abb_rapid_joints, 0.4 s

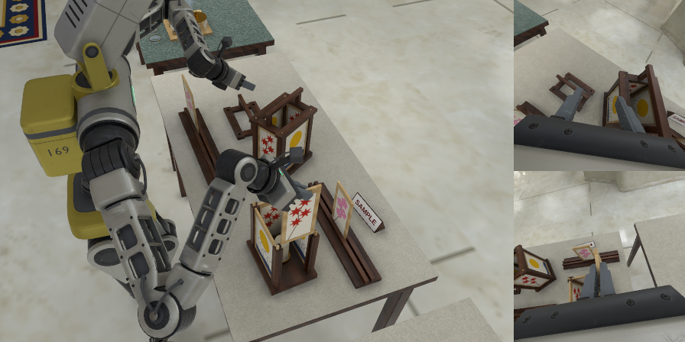R joints 16 63 10 135 -118 88 30, 428 -316 1123, 72 10 -68, 13 -99 0, 5. L joints 90 50 -101 135 -141 102 113, 431 227 1028, 65 35 -68, 48 -88 0, 60. Torso joints 460. Base. Camera 162 -877 1860, 18 65 -74, 96 -27 0
T_ROB_R: MoveAbsJ [15.9,62.7,10.0,135.3,-118.3,87.9,29.7], vmax, fine, tool0;
T_ROB_R: g_MoveTo 5.3;
T_ROB_L: MoveAbsJ [89.8,49.8,-100.5,135.2,-140.9,102.4,112.9], vmax, fine, tool0;
T_ROB_L: g_MoveTo 60.3;
Set_torso [460.3];
Set_base [0.0,0.0,0.0];

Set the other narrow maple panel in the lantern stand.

T_ROB_R: MoveAbsJ [13.1,61.7,10.8,135.7,-119.9,86.9,29.1], vmax, fine, tool0;
T_ROB_R: g_MoveTo 0.1;
Set_base [-0.3,0.0,0.0];
